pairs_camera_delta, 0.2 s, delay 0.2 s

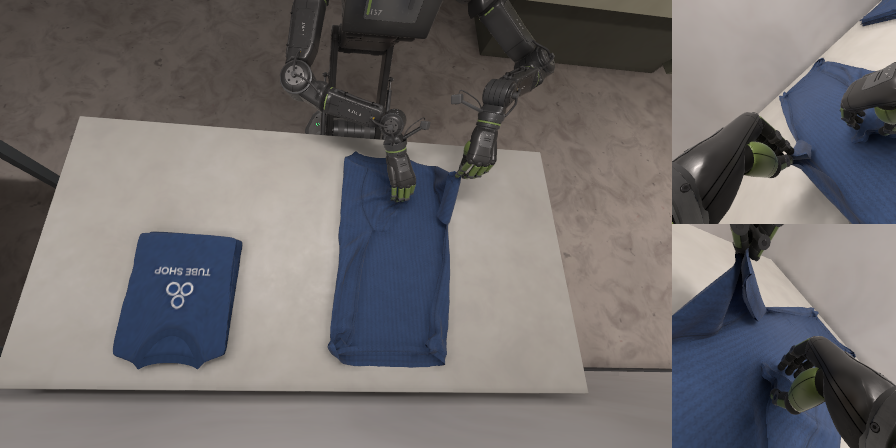R 202 -109 995, -4 43 90, 39 84 -38, 30, tips 15 24 125, 21 69 126, 4 69 125, -12 70 121, -28 72 109. L 362 -148 909, -13 52 85, 15 -83 53, 0, tips 13 -41 124, 22 -53 126, 4 -46 125, -13 -47 121, -27 -49 109. Base. Camera 1740, 10 -31 -95

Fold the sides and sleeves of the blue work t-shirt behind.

R: position x=-31 y=-14 z=-35 rotation rx=-0.4 ry=+0.1 rz=-0.1 grip=-1 thumb thumb_x=+0 thumb_y=+0 thumb_z=+0 index index_x=+0 index_y=+1 index_z=+0 middle middle_x=+0 middle_y=+0 middle_z=+0 ring ring_x=+0 ring_y=+0 ring_z=+0 little little_x=+0 little_y=+1 little_z=+0 | L: position x=+0 y=+0 z=+0 thumb thumb_x=+3 thumb_y=-17 thumb_z=-7 index index_x=-2 index_y=+15 index_z=-6 middle middle_x=+1 middle_y=+3 middle_z=-2 ring ring_x=+0 ring_y=+0 ring_z=+0 little little_x=+0 little_y=-1 little_z=+0 | base forward=+0 left=+0 turn_left=+0.0
